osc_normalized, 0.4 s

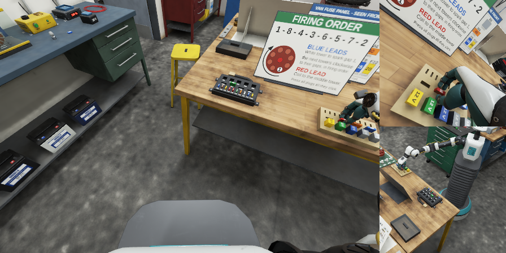R 483 -669 43, 0 0 -100, 87 -49 0, 19, tips 15 30 125, 24 63 125, 6 63 126, -10 40 66, -21 39 59. Base. Camera 101 -7 531, 59 0 -81, -1 -100 0

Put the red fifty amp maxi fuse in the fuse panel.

[-0.003, -0.001, -0.004, 0.000, 0.000, 0.000, 0.85, 0.000, 0.039, 0.000, -0.002, -0.035, -0.005, -0.002, -0.036, 0.000, 0.000, 0.000, 0.000, 0.000, 0.000, 0.000, 0.000, 0.000, 0.000]
